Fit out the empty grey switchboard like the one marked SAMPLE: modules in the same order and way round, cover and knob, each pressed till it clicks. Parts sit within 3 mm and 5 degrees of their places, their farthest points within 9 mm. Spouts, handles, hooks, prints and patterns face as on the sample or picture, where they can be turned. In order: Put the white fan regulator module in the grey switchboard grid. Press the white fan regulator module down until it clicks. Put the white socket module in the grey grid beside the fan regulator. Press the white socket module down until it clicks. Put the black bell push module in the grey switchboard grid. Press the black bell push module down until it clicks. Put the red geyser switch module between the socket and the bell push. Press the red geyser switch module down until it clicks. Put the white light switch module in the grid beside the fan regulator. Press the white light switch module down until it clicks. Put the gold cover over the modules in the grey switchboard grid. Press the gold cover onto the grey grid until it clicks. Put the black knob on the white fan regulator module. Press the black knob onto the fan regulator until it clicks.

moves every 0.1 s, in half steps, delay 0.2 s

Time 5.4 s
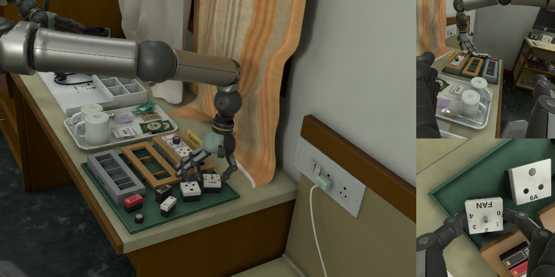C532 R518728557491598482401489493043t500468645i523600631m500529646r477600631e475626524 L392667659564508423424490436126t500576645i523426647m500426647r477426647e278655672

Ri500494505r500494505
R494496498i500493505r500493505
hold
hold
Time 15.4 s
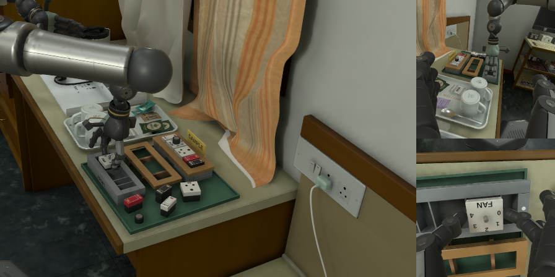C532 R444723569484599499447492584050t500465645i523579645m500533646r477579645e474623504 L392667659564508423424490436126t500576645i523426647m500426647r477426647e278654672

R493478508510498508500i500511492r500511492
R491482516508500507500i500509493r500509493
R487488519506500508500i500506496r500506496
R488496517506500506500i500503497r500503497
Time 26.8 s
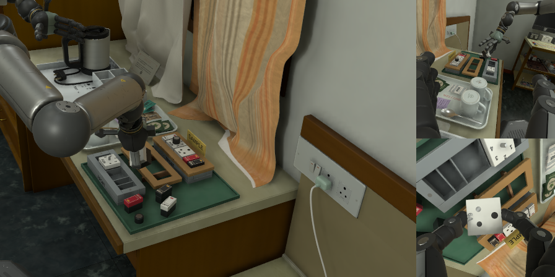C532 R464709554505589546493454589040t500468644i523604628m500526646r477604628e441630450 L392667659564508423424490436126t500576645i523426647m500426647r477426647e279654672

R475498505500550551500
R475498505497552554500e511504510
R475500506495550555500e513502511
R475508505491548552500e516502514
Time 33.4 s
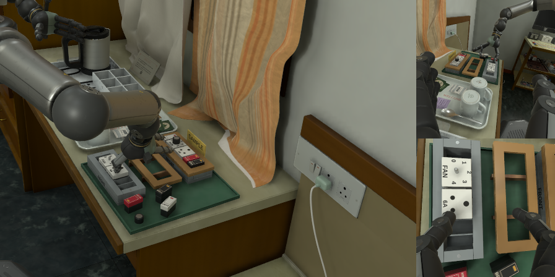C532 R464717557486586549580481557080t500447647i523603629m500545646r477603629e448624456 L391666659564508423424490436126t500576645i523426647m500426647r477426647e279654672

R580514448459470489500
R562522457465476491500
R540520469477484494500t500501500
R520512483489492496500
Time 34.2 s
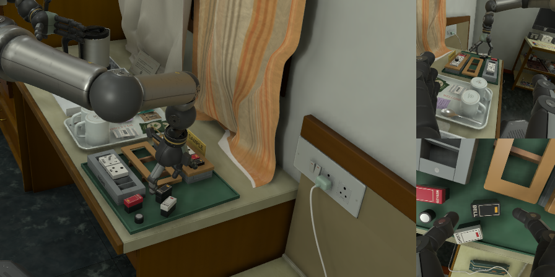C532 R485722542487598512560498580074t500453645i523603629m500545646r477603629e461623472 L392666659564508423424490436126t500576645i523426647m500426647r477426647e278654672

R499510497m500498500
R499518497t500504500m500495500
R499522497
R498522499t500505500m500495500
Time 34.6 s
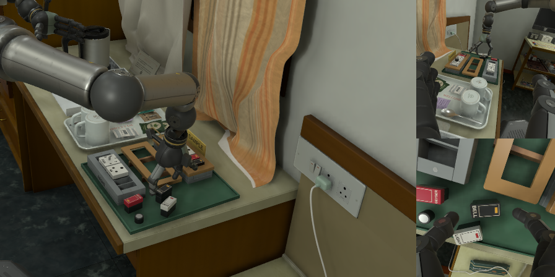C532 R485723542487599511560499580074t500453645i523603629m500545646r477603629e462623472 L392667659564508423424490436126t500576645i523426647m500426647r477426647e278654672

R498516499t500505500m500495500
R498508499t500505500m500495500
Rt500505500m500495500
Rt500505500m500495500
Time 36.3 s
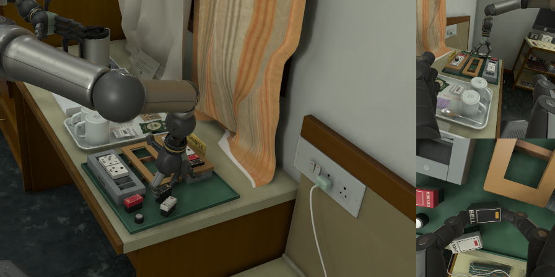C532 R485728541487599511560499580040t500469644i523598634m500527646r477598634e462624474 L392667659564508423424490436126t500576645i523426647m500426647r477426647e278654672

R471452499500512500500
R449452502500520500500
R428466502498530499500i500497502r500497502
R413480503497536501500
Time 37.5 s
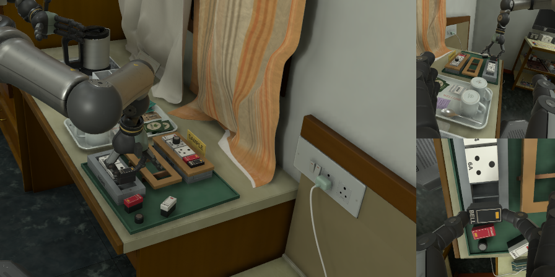C532 R460715543493599515585498552040t500469644i523587641m500527646r477587641e453623461 L392667659564508423424490436126t500576645i523426647m500426647r477426647e279654672

hold
R500502500
R499508502
R499510502
R500510500
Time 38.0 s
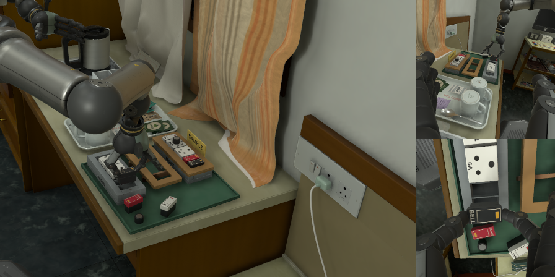C532 R460715543493599515585498552040t500469644i523587641m500527646r477587641e453623461 L392667659564508423424490436126t500576645i523426647m500426647r477426647e279654672

R499508497
R499508497
R498510499
R498510499
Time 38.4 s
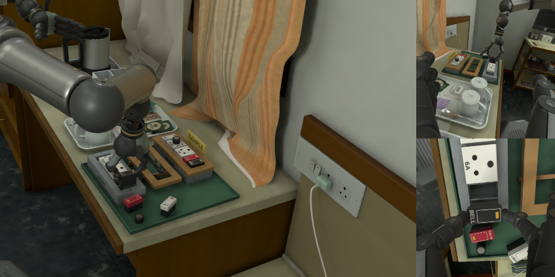C532 R460718543492599515585498552040t500469644i523587641m500527646r477587641e454623462 L392667659564508423424490436126t500576645i523426647m500426647r477426647e279654672

R498508499
R498508499
R498508499
R499510497
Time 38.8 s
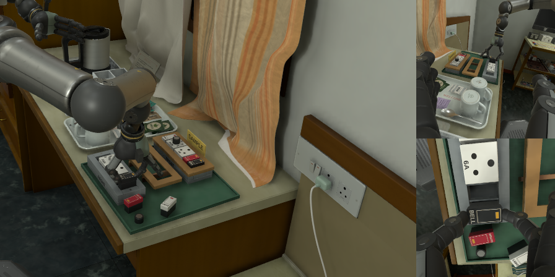C532 R460720543493599515585498552040t500469644i523587641m500527646r477587641e455623463 L392667659564508423424490436126t500576645i523426647m500426647r477426647e279654672

R499510497
R498512499
R498512499
R501510498
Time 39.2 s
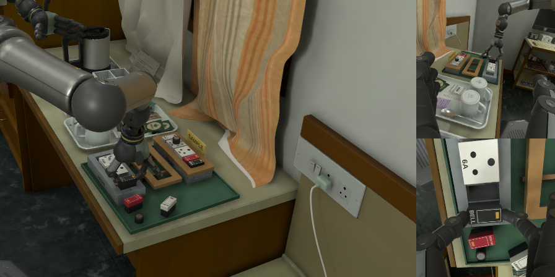C532 R460722543492599515585498552040t500470644i523587641m500527646r477587641e455624463 L391667659564508423424490436126t500576645i523426647m500426647r477426647e279654672

hold
hold
hold
R498504499t500517495m500473491
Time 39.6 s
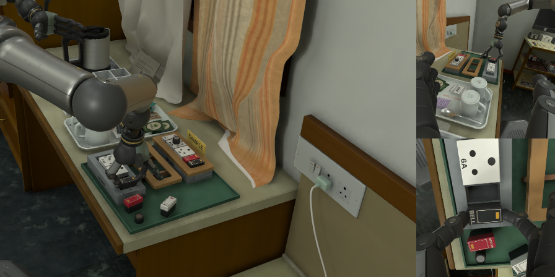C532 R460723543492599515585498552040t500470644i523587641m500527646r477587641e455624464 L391667659564508423424490436126t500576645i523426647m500426647r477426647e279654672

Rt500501500m500499500
Rt500499500m500500501
R498502499m500500501
Rt500499500m500499500
Rm500500499
R499494497501500496500t500495500i500501499m500504499r500501499
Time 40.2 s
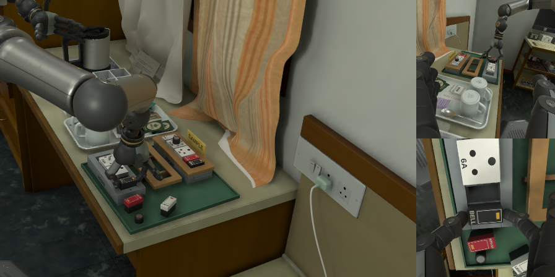C532 R460724543492599515585498552045t500468644i523587641m500530647r477587641e456624464 L392667659564508423424490436126t500576645i523426647m500426647r477426647e279654672

R499488497504500493500t500492500i500508494m500508499r500508494
R500478500508500490500t500492501i500509494m500507500r500509494
R503472503508500488500t500496501i500511492r500511492
R510474509506500487500t500500501i500509493m500501501r500509493
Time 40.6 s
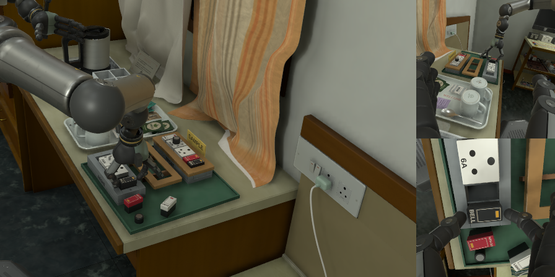C532 R460722543496598517585494552054t500463644i523590639m500535646r477590639e454624462 L392667659564508423424490436126t500576645i523426647m500426647r477426647e279654672

R520478515507500485500i500507494r500507494
R524488516508500488500
R523496514508500490500
R514502509i500502498r500502498
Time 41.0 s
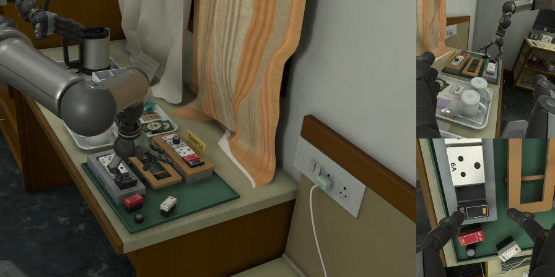C532 R464717546505597523584483552059t500461645i523601631m500537647r477601631e451623459 L392667659564508423424490436126t500576645i523426647m500426647r477426647e279654672

R506510502
R500516500
R500518500
R500522500i500503497r500503497
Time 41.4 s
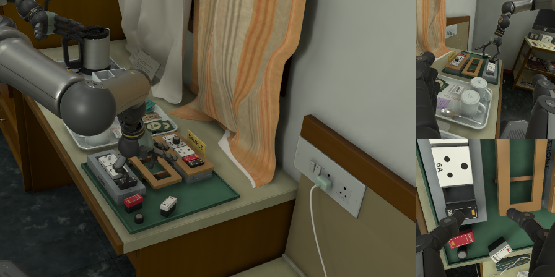C532 R467717547508596525583480551058t500461645i523601631m500537647r477601631e451623459 L391666659564508423424490436126t500576645i523426647m500426647r477426647e279654672

R500520500
R499520497
R501524498t500498501
R503524499
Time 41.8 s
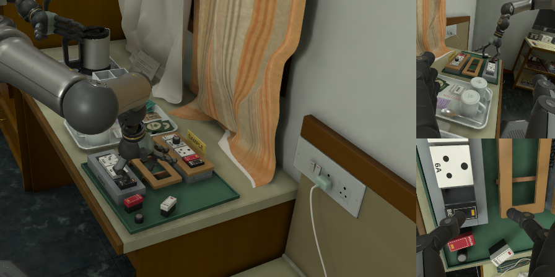C532 R466719547507597525584481551056t500463644i523601631m500537647r477601631e452623460 L391667659564507423424490436126t500576645i523426647m500426647r477426647e279654672

Rt500496502
Rt500495502
Rt500494503
R502520501t500493503m500501500
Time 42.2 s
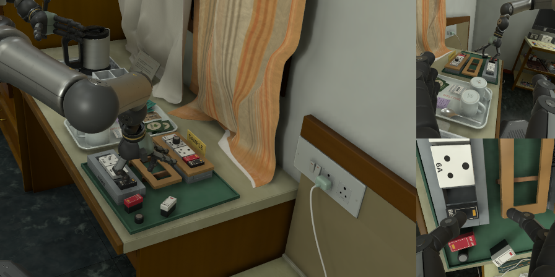C532 R466720547506597524584482551055t500464643i523601631m500537647r477601631e453623461 L391667659564507423424490436126t500576645i523426647m500426647r477426647e279654672

R501510498t500488503m500504500
R501498498t500483502m500508500
R497490491503498497500t500482501
R492484479503494503500t500484500e475504475
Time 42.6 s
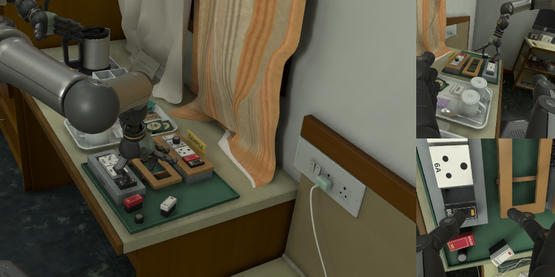C532 R467719548507597524584481551060t500461645i523601631m500539647r477601631e453623461 L391667659564507423424490436126t500576645i523426647m500426647r477426647e279654672

R495484458504490512500e463508465
R497492440504486520500t500502499
R497510432505484525500t500507500
R498524436505484525500t500507500
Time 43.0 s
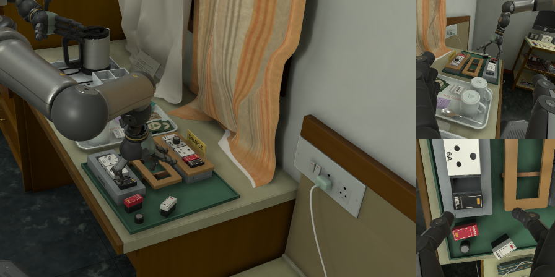C532 R466717541499597526582486556081t500445646i523601631m500544647r477601631e448624456 L391667659564508423424490436126t500576645i523426647m500426647r477426647e279654672

R500522454504490518500t500505500
R500514475501494511500
R497506491
hold
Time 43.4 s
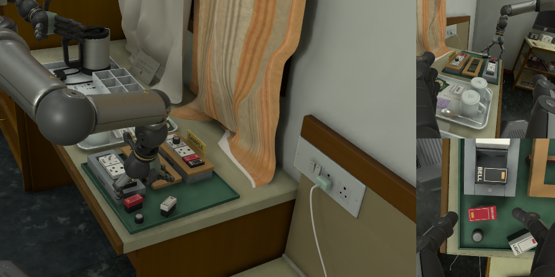C532 R466721529481594528578497563075t500452645i523601631m500545647r477601631e442624451 L392667659564508423424490436126t500576645i523426647m500426647r477426647e279654672

hold
R498498499
R498500499t500499500i500502498m500499500r500502498
R499508497t500503500m500495500
R499518497
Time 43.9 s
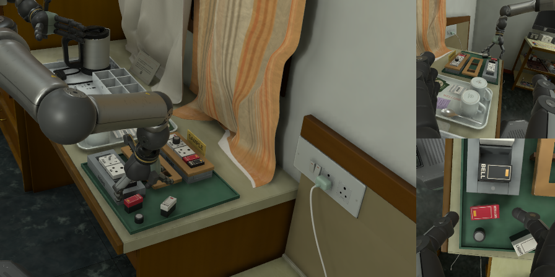C532 R466722529480594527577498564074t500453645i523601631m500545647r477601631e443624451 L392667659564508423424490436126t500576645i523426647m500426647r477426647e279654672

R499524497m500495500
R499524497t500503500m500495500
R498516499t500504500m500495500
R498508499t500504500m500495500
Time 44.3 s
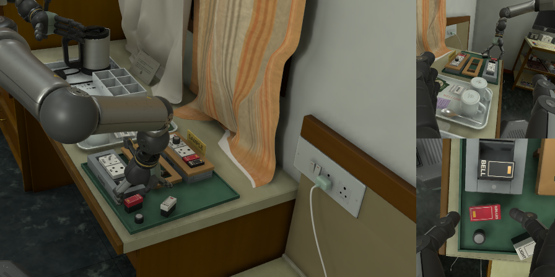C532 R466725528480594527577498564068t500455645i523600632m500540647r477600632e444624452 L392667659564508423424490436126t500576645i523426647m500426647r477426647e279654672

Rt500504500m500495500
R498500499t500505500m500495500
Rm500495500
Rt500505500m500494500
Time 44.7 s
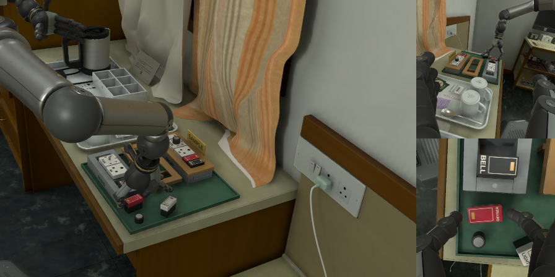C532 R466728528480594527577498564059t500459645i523600632m500535647r477600632e445624453 L392667659564508423424490436126t500576645i523426647m500426647r477426647e279654672

Rt500505500m500494500
Rt500505500m500494500
Rt500505500m500494500
Rt500502499m500498499
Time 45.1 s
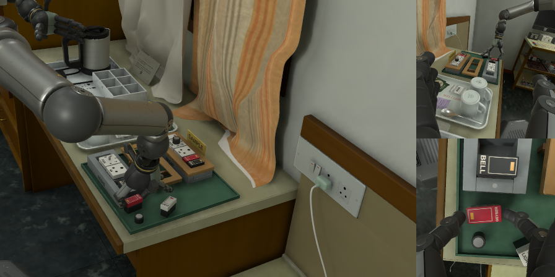C532 R466728528480594527577498564048t500463645i523600632m500529647r477600632e445624453 L392667659564508423424490436126t500576645i523426647m500426647r477426647e279654672

Rt500514497i500501499m500479493r500501499
Rt500526491i500498502m500462482r500498502
R498498499502498501500t500535487i500495504m500453473r500495504
R497494501501496498500t500534487i500494505r500493505
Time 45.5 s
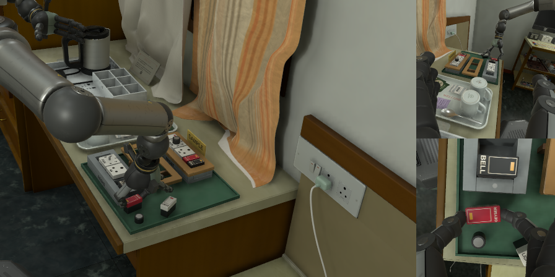C532 R466728528480594527577498564042t500466645i523599632m500526646r477599632e445624453 L392667659564508423424490436126t500576645i523426647m500426647r477426647e279654672

R497486501501490492500t500534487i500493505m500453473r500493505
R494466506502478482500i500494504r500493505
R489448509501464473500r500493504e482504486
R487434513499450466500i500495503r500494504e482504486
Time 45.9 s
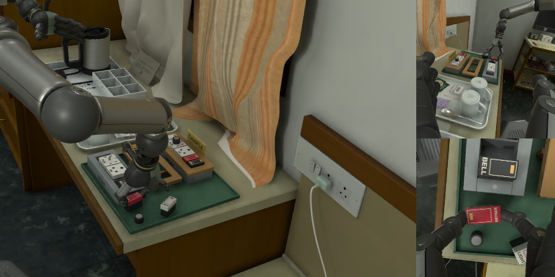C532 R466726529482595526573495568040t500468644i523592638m500525646r477592638e444623453 L392667659564508423424490436126t500576645i523426647m500426647r477426647e279654672

R487432515496440461500i500494503e492498493
R485448514493438464500i500494503r500496502e505498504
R486466516490438467500i500495503r500498501
R488484517487438468500i500495503
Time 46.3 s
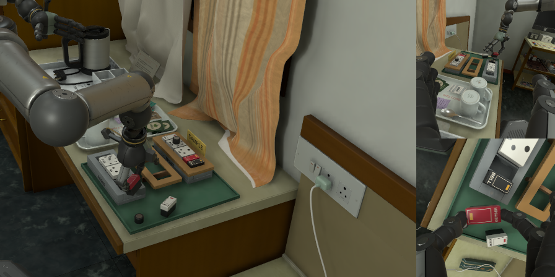C532 R464712532498598521537481591040t500468644i523586641m500525646r477586642e440624449 L391667659564508423424490436126t500576645i523426647m500426647r477426647e279654672

R489496515484436472500i500495502r500498501
R489498515481436475500i500498501
R489500515478436478500i500499500
R489500515477436482500i500498501r500498501
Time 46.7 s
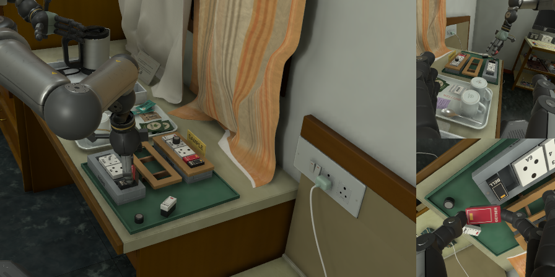C532 R462709535512598513486488598040t500468644i523579645m500525646r477583643e445622453 L392667659564508423424490436126t500576645i523426647m500426647r477426647e279654672

R489500515478440484500
R491500510484460491500
R495498503493482496500
R498498499496492499500
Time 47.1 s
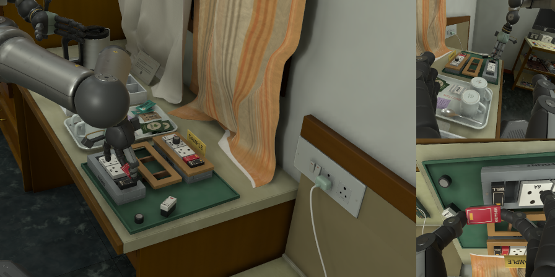C532 R460709539521598505443508582040t500468644i523578645m500525646r477581644e456622465 L392667659564508423424490436126t500576645i523426647m500426647r477426647e279654672

R498498499498494499500
R494500504498494499500
R492502506497494501500
R494502504497492501500
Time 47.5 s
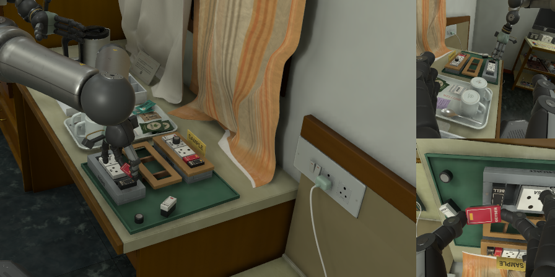C532 R460709539522598504438511577040t500468644i523578645m500525646r477581644e458622468 L391667659564508423424490436126t500576645i523426647m500426647r477426647e278654672

R497500501496492499500
R498498499496494499500e508494513
R498496499496494499500e508498509
R497498501496492499500e506500508
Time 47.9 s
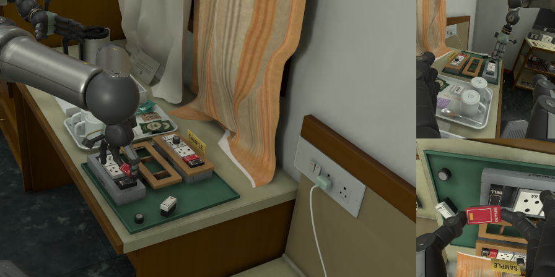C532 R459710540522598502433513573040t500468644i523577645m500525646r477581644e460622470 L392667659564508423424490436126t500576645i523426647m500426647r477426647e279654672

R497498501496492499500e506502508
R497498501498494499500e506500508
R496500501496492499500e510482516 Le503500503
R497498501497492497500
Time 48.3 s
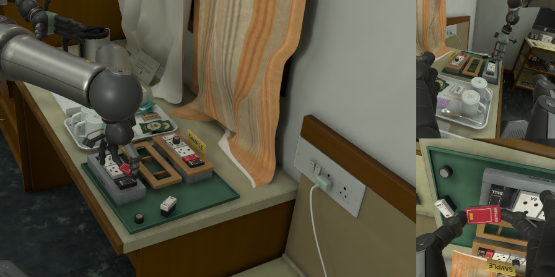C532 R459709541522598501430515569040t500468644i523577645m500525646r477581644e461622472 L392667659564508423424490436126t500576645i523426647m500426647r477426647e279654672

R499496502497490497500
R498496499494488498500
R497496503486472498500e525466546 Le503500503
R492498510475450498500
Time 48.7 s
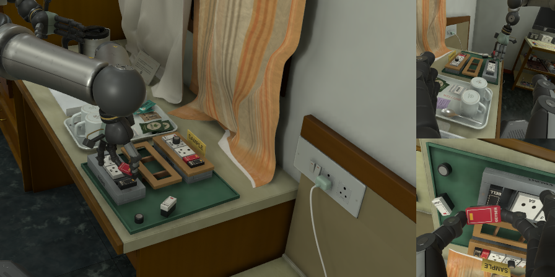C532 R459709541523597500426517565040t500468644i523577645m500525646r477581644e463621474 L392667659564508423424490436126t500576645i523426647m500426647r477426647e279654672

R491498516470440501500
R488500517468438506500
R491498516470438509500e523466590
R491498514470438513500e515468583
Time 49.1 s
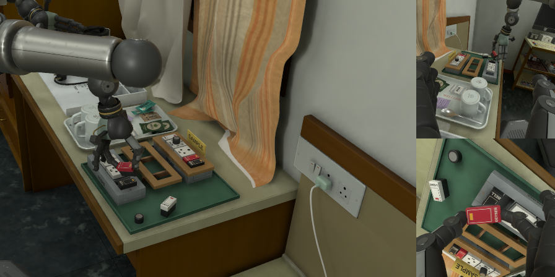C532 R458709543525596491408526529040t500468644i523577645m500525646r477581644e469612488 L392667659564508423424490436126t500576645i523426647m500426647r477426647e278654672

R491502514471438518500
R491506516470440520500
R491514516474446521500
R493522515479454520500
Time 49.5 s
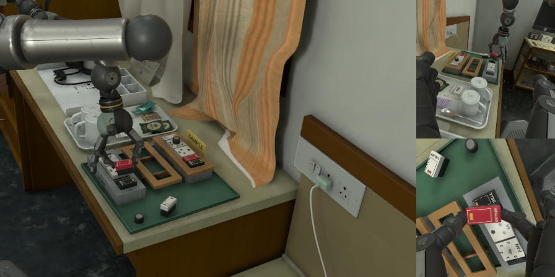C532 R456710547521595479404517479040t500468644i523577645m500525646r477581644e473606506 L391667659564508423424490436126t500576645i523426647m500426647r477426647e278654672

R496520507487468515500
R497514503493482508500
R498506499497494503500
hold
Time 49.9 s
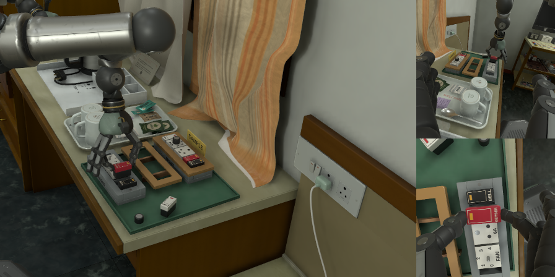C532 R455714549517594470414499449040t500468644i523577646m500525646r477581644e474607518 L392667660564508423424490436126t500576645i523426647m500426647r477426647e278654672

hold
hold
R502500501
R505502504
R503506503
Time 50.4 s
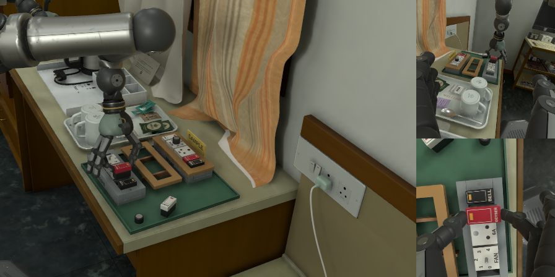C532 R455715549516594469415498448040t500468644i523577645m500525646r477581644e474607520 L391667659564508423424490436126t500576645i523426647m500426647r477426647e278654672

R502508501
R501510498
R499510497
R499510497
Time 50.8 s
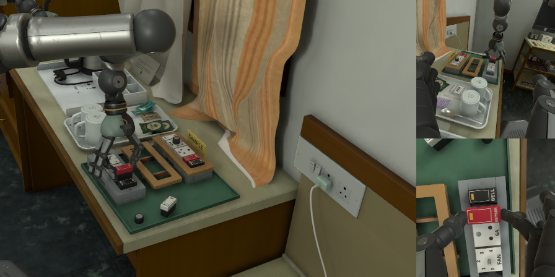C532 R456716550516594469414498448040t500468644i523577646m500525646r477581644e474608520 L391667659564508423424490436126t500576645i523426647m500426647r477426647e278654672

R498508499
R498508499
R501508498
R501510498
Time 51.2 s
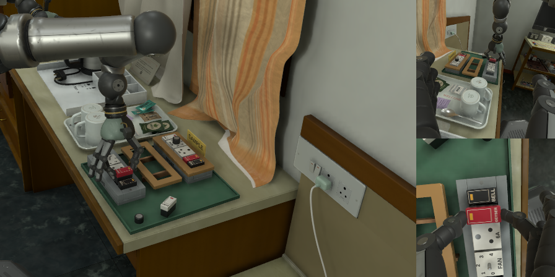C532 R456719550517594469414498448040t500468644i523577646m500525646r477581644e475609521 L391667659564508423424490436126t500576645i523426647m500426647r477426647e278654672

R498510499
R498508499
R501510498e499500510
R501512498
